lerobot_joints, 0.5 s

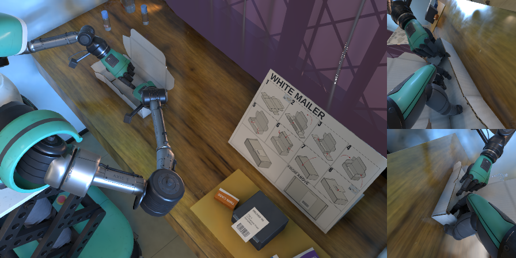R joints 59 50 -70 110 70 -47 -37, 473 -69 26, 28 -1 -96, 10 100 1, 14, tips 15 26 124, 15 67 125, 7 44 71, -10 41 64, -21 39 57. L joints 34 38 -38 105 66 -63 -62, 494 85 16, 34 -2 -94, 2 100 -2, 49, tips 13 -4 125, 15 -90 125, 6 -44 74, -10 -40 66, -21 -39 59. Torso joints 210. Base. Camera -26 -786 1185, 39 39 -84, 70 -71 0
{"right_j1.pos": 58.6, "right_j2.pos": 50.3, "right_j3.pos": -69.8, "right_j4.pos": 110.3, "right_j5.pos": 69.6, "right_j6.pos": -46.8, "right_j7.pos": -36.8, "right_grip.pos": 15, "right_thumb_x.pos": 15.1, "right_thumb_y.pos": 26.4, "right_thumb_z.pos": 124.1, "right_index_x.pos": 14.8, "right_index_y.pos": 66.7, "right_index_z.pos": 124.8, "right_middle_x.pos": 6.7, "right_middle_y.pos": 44.0, "right_middle_z.pos": 70.6, "right_ring_x.pos": -9.7, "right_ring_y.pos": 40.7, "right_ring_z.pos": 63.5, "right_little_x.pos": -21.3, "right_little_y.pos": 39.3, "right_little_z.pos": 57.3, "left_j1.pos": 34.5, "left_j2.pos": 37.7, "left_j3.pos": -37.8, "left_j4.pos": 104.7, "left_j5.pos": 65.8, "left_j6.pos": -63.1, "left_j7.pos": -61.6, "left_grip.pos": 51, "left_thumb_x.pos": 13.4, "left_thumb_y.pos": -3.5, "left_thumb_z.pos": 124.6, "left_index_x.pos": 15.1, "left_index_y.pos": -90.4, "left_index_z.pos": 125.3, "left_middle_x.pos": 6.0, "left_middle_y.pos": -43.7, "left_middle_z.pos": 74.4, "left_ring_x.pos": -9.6, "left_ring_y.pos": -40.4, "left_ring_z.pos": 65.9, "left_little_x.pos": -21.1, "left_little_y.pos": -39.2, "left_little_z.pos": 59.3, "t1.pos": 209.6, "forward.pos": 0.0, "left.pos": 0.0, "turn_left.pos": 0.0}

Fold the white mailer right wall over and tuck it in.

{"right_j1.pos": 58.7, "right_j2.pos": 51.0, "right_j3.pos": -69.6, "right_j4.pos": 110.1, "right_j5.pos": 71.1, "right_j6.pos": -46.7, "right_j7.pos": -38.6, "right_grip.pos": 0, "right_thumb_x.pos": 18.8, "right_thumb_y.pos": 57.5, "right_thumb_z.pos": 113.3, "right_index_x.pos": 19.8, "right_index_y.pos": 40.1, "right_index_z.pos": 115.5, "right_middle_x.pos": 6.7, "right_middle_y.pos": 44.1, "right_middle_z.pos": 68.6, "right_ring_x.pos": -9.7, "right_ring_y.pos": 41.8, "right_ring_z.pos": 59.5, "right_little_x.pos": -21.4, "right_little_y.pos": 40.7, "right_little_z.pos": 54.8, "left_j1.pos": 33.7, "left_j2.pos": 37.3, "left_j3.pos": -38.4, "left_j4.pos": 102.9, "left_j5.pos": 65.9, "left_j6.pos": -62.5, "left_j7.pos": -62.4, "left_grip.pos": 35, "left_thumb_x.pos": 28.4, "left_thumb_y.pos": -12.3, "left_thumb_z.pos": 125.1, "left_index_x.pos": 17.9, "left_index_y.pos": -79.5, "left_index_z.pos": 126.4, "left_middle_x.pos": 6.0, "left_middle_y.pos": -43.7, "left_middle_z.pos": 74.5, "left_ring_x.pos": -10.5, "left_ring_y.pos": -39.8, "left_ring_z.pos": 66.5, "left_little_x.pos": -20.7, "left_little_y.pos": -39.2, "left_little_z.pos": 58.8, "t1.pos": 208.7, "forward.pos": 0.0, "left.pos": 0.0, "turn_left.pos": 0.0}
